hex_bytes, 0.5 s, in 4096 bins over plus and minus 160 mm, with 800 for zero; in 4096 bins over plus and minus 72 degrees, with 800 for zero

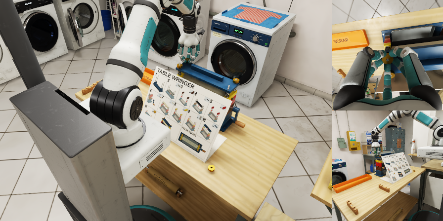R 108 619 1092, 0 100 0, -22 0 -98, 22, tips 0 -19 146, 19 -6 146, 11 15 147, -12 16 146, -19 -5 146. Base. Camera 879, 0 67 75, 100 1 0

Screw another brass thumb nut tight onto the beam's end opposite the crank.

7FA806804808804581D3280076482E8C07B78498958AF8577838918457307D884F800800800
